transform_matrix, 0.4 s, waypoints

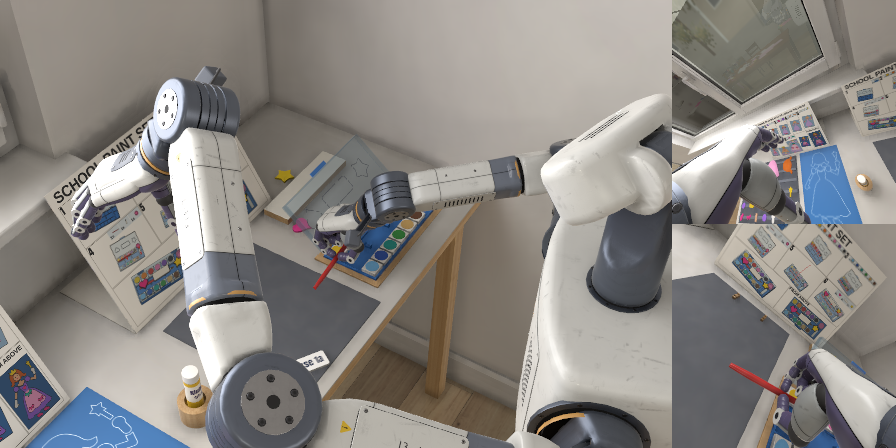R 475 -451 45, 0 -1 -100, 94 -34 1, 0, tips 17 35 106, 19 54 108, 6 45 64, -10 41 58, -22 41 53. L 625 -10 518, 0 0 -100, -100 0 0, 96, tips 15 12 123, 21 -106 124, 4 -106 125, -13 -107 122, -28 -104 102. Base. Camera 204 746 1310, 16 -70 -69, -98 -21 -1
right matrix: 0.337 0.941 0.004 0.475 0.941 -0.337 -0.006 -0.451 -0.004 0.006 -1.000 0.045; gripper: 0.000; thumb: 0.017 0.035 0.106; index: 0.019 0.054 0.108; middle: 0.006 0.045 0.064; ring: -0.010 0.041 0.058; little: -0.022 0.041 0.053
left matrix: 0.001 -1.000 0.000 0.625 -1.000 -0.001 -0.001 -0.010 0.001 0.000 -1.000 0.518; gripper: 0.096; thumb: 0.015 0.012 0.123; index: 0.021 -0.106 0.124; middle: 0.004 -0.106 0.125; ring: -0.013 -0.107 0.122; little: -0.028 -0.104 0.102
base: 0.000 0.000 0.000

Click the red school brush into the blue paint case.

right matrix: 0.352 0.936 -0.001 0.432 0.936 -0.352 -0.001 -0.537 -0.001 0.000 -1.000 0.043; thumb: 0.018 0.037 0.105; index: 0.020 0.050 0.106; little: -0.021 0.041 0.052
left matrix: 0.001 -1.000 -0.001 0.625 -1.000 -0.001 0.000 -0.010 0.000 0.001 -1.000 0.518
